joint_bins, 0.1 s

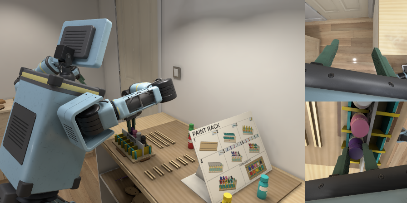R joints 130 25 -109 114 -83 73 -9, 419 -74 115, 1 0 -100, -100 -8 -1, 27. L joints 114 86 -52 130 -90 93 13, 414 396 339, 57 0 -82, -41 -86 -29, 70. Torso joints 424. Base. Camera -354 -932 651, 71 63 -30, 66 -75 -1

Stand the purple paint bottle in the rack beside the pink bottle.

128 128 128 128 128 128 128 85 128 128 128 128 128 128 128 163 128 128 128 128
